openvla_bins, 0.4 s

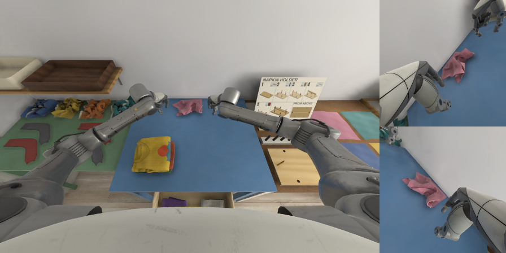R 142 -107 829, 0 56 83, -34 -78 52, 24, tips 14 23 134, 17 79 135, 7 47 81, -11 43 72. L -161 -108 792, 1 56 83, -42 76 -50, 23, tips 14 -23 134, 17 -78 135, 7 -47 80, -11 -44 71. Base. Head 0 54. Camera 1501, 0 -58 -81

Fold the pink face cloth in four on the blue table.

132 129 129 135 118 124 60 128 128 128 127 129 128 128 128 128 128 128 128 128 128 128 128 128 128 57 128 128 128 128 128 128 128 128 128 128 128 128 128 128 128 128 128
